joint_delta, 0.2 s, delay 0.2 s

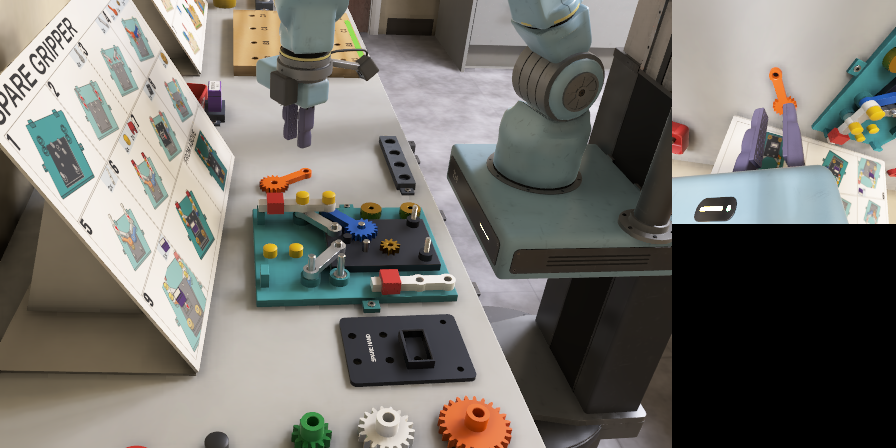R joints -15 25 12 103 -23 62 -20, 498 200 919, 0 0 -100, -56 83 0, 19. Torso joints 415. Camera 583 1030 1337, -14 -82 -55, -99 12 7

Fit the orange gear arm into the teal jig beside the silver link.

R496526498523507441518500
